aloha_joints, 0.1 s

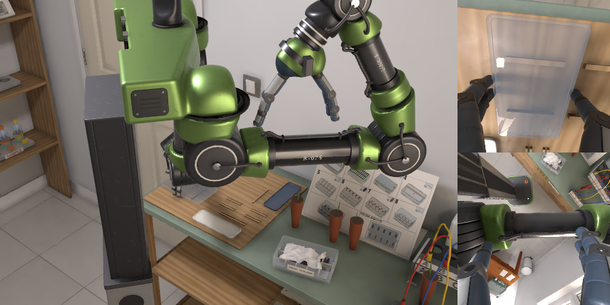R joints 4 80 131 3 109 -2, 244 -235 1645, 0 0 -100, 100 0 0, 126, tips 0 -75 146, 12 74 147, -12 74 147. L joints 91 1 77 36 -56 115, 130 641 880, -1 0 -100, 76 64 -1, 118, tips 0 67 145, 12 -68 146, -12 -68 147. Torso joints 842. Base. Camera -67 -1083 2128, 17 83 -54, 98 -21 0
[1.582, 0.023, 1.345, 0.632, -0.982, 2.004, 0.94, 0.000, 0.067, 0.145, 0.012, -0.068, 0.146, -0.012, -0.068, 0.147, 0.068, 1.394, 2.286, 0.046, 1.905, -0.037, 1.00, 0.000, -0.075, 0.146, 0.012, 0.074, 0.147, -0.012, 0.074, 0.147, 0.842, 0.000, 0.000, 0.000]

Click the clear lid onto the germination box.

[1.573, -0.031, 1.518, 0.611, -1.121, 2.016, 0.82, 0.000, 0.048, 0.149, 0.012, -0.053, 0.149, -0.012, -0.053, 0.150, 0.070, 1.394, 2.286, 0.047, 1.906, -0.038, 1.00, 0.000, -0.075, 0.146, 0.012, 0.074, 0.147, -0.012, 0.074, 0.147, 0.842, 0.000, 0.000, 0.000]
